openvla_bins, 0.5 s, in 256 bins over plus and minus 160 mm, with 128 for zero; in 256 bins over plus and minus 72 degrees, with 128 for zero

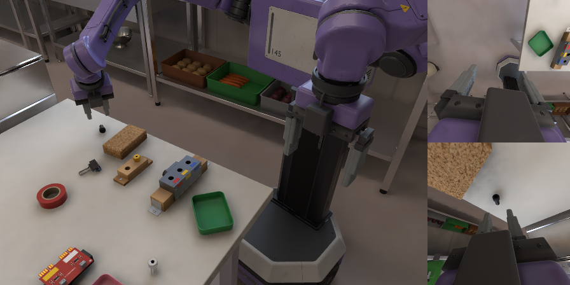R -321 -86 979, -15 51 85, -92 24 -31, 36. L 166 28 561, 0 79 62, -71 -43 55, 94. Camera 608, 0 -78 -62

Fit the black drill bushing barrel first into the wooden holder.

129 142 136 151 122 135 97 128 128 128 128 128 128 255
